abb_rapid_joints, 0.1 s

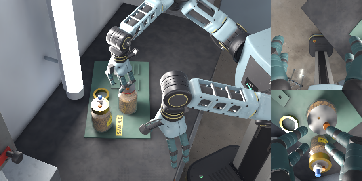R joints -45 137 40 83 -57 81 98, 524 -314 166, -1 -1 -100, -26 97 0, 32, tips 19 -23 131, 19 24 131, -19 24 131, -19 -24 131. L joints 124 -7 -130 20 -38 109 -66, 569 84 321, 0 0 -100, 0 -100 0, 112, tips 19 66 131, 19 -66 131, -19 -66 131, -19 66 131. Torso joints 618. Base. Camera 909 509 1122, -32 -59 -74, -89 46 2
T_ROB_R: MoveAbsJ [-44.8,137.1,40.4,83.3,-57.0,81.2,98.3], vmax, fine, tool0;
T_ROB_R: g_MoveTo 31.6;
T_ROB_R: Set_thumb [18.6,-23.3,131.3];
T_ROB_R: Set_index [18.6,24.4,131.3];
T_ROB_R: Set_middle [-18.6,24.3,131.2];
T_ROB_R: Set_ring [-18.6,-24.5,131.3];
T_ROB_L: MoveAbsJ [124.5,-7.3,-130.5,19.8,-38.0,109.1,-66.5], vmax, fine, tool0;
T_ROB_L: g_MoveTo 111.7;
T_ROB_L: Set_thumb [18.6,66.1,131.0];
T_ROB_L: Set_index [18.6,-66.1,131.0];
T_ROB_L: Set_middle [-18.6,-66.1,131.0];
T_ROB_L: Set_ring [-18.6,66.1,131.0];
Set_torso [617.7];
Set_base [0.0,0.0,0.0];

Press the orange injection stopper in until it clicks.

T_ROB_R: g_MoveTo 24.7;
T_ROB_R: Set_thumb [18.6,-19.3,130.3];
T_ROB_R: Set_index [18.6,20.4,130.3];
T_ROB_R: Set_middle [-18.6,20.3,130.2];
T_ROB_R: Set_ring [-18.6,-20.5,130.3];
Set_base [0.0,-0.1,0.0];
